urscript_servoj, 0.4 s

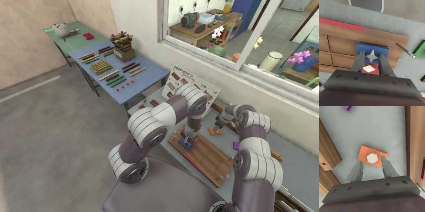R joints -6 70 9 57 0 44 -60, 583 -134 42, 0 0 -100, -91 41 0, 54. L joints -27 36 36 95 0 13 10, 375 30 53, 0 0 -100, 29 96 0, 41. Torso joints 823. Base. Camera 11 35 835, 55 30 -78, 47 -88 0
servoj([-0.1045, 1.2207, 0.1597, 0.9980, 0.0052, 0.7615, -1.0428]) # right
rq_move(109) # right
servoj([-0.4689, 0.6248, 0.6314, 1.6565, 0.0063, 0.2245, 0.1704]) # left
rq_move(145) # left
set_torso([0.823])
set_base([0.000, 0.000, 0.0000])

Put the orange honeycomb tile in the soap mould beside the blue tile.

servoj([-0.1074, 1.2226, 0.1591, 0.9960, 0.0052, 0.7621, -1.0398]) # right
servoj([-0.4641, 0.6302, 0.6328, 1.6525, 0.0083, 0.2206, 0.1650]) # left
rq_move(172) # left
set_base([0.000, 0.000, 0.0001])
